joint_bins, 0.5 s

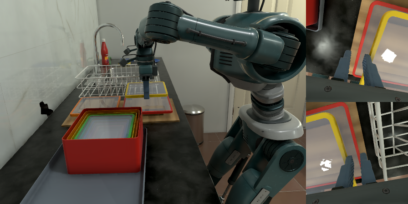R joints 94 64 -91 116 -88 92 52, 403 -279 118, 0 -1 -100, 0 -100 1, 14. L joints 106 7 -105 94 -75 77 84, 401 -39 116, 0 1 -100, 1 -100 -1, 23. Torso joints 394. Base. Camera 397 895 415, -2 -94 -33, -100 3 -3

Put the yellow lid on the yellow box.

137 82 132 110 138 134 156 34 136 168 129 142 131 139 103 57 131 128 128 128
